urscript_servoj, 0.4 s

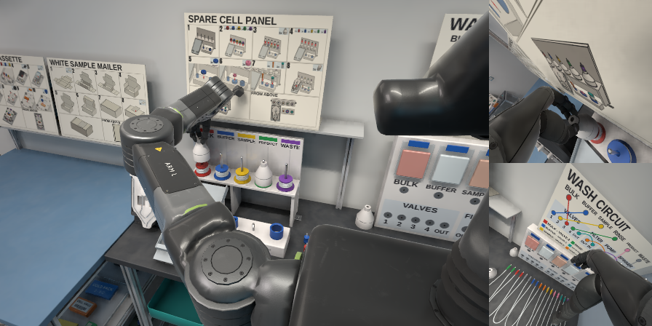R joints 109 45 -58 98 -100 110 -132, 450 -227 1345, -1 0 -100, 100 0 -1, 96, tips 15 -12 123, 21 106 124, 4 106 125, -13 107 122, -28 104 102. L joints 101 53 -103 59 57 -75 75, 598 564 1092, 5 8 -100, -45 -89 -9, 12, tips 15 -32 124, 24 -58 125, 6 -59 125, -10 -43 56, -22 -42 51. Torso joints 364. Base. Camera -209 125 1567, 80 28 -53, 32 -95 -2
servoj([1.9101, 0.7784, -1.0153, 1.7051, -1.7530, 1.9251, -2.3071]) # right
rq_move(0) # right
set_thumb([0.015, -0.012, 0.123]) # right
set_index([0.021, 0.106, 0.124]) # right
set_middle([0.004, 0.106, 0.125]) # right
set_ring([-0.013, 0.107, 0.122]) # right
set_little([-0.028, 0.104, 0.102]) # right
servoj([1.7575, 0.9172, -1.8006, 1.0304, 1.0014, -1.3098, 1.3092]) # left
rq_move(224) # left
set_thumb([0.015, -0.032, 0.124]) # left
set_index([0.024, -0.058, 0.125]) # left
set_middle([0.006, -0.059, 0.125]) # left
set_ring([-0.010, -0.043, 0.056]) # left
set_little([-0.022, -0.042, 0.051]) # left
set_torso([0.364])
set_base([0.000, 0.000, 0.0000])

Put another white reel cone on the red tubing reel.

servoj([1.9103, 0.7788, -1.0149, 1.7059, -1.7524, 1.9256, -2.3066]) # right
servoj([1.6959, 0.9240, -1.7976, 1.0402, 0.9803, -1.2657, 1.3548]) # left
rq_move(255) # left
set_thumb([0.016, -0.043, 0.122]) # left
set_index([0.023, -0.053, 0.124]) # left
set_middle([0.006, -0.054, 0.123]) # left
set_ring([-0.011, -0.042, 0.056]) # left
set_base([0.000, 0.000, 0.0001])
